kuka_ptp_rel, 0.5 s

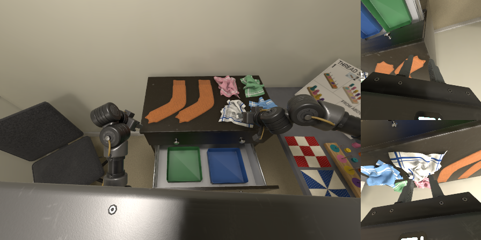R joints 58 57 -77 124 -53 -53 126, 524 -299 494, 64 7 -77, -10 99 0, 39. L joints 6 -4 0 124 24 -109 -50, 469 236 460, 37 -20 -91, 47 88 0, 39. Torso joints 931. Base. Camera 122 3 1050, 54 2 -84, 4 -100 0

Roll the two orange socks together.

R: PTP_REL {A1 0.01, A2 0.16, A3 -0.03, A4 0.49, A5 -0.18, A6 -0.26, A7 0.34}
L: PTP_REL {A1 -0.27, A2 0.05, A3 -0.07, A4 0.53, A5 -0.04, A6 -0.15, A7 0.11}
SET_base({forward 114.8, left -0.1, turn_left -0.08})
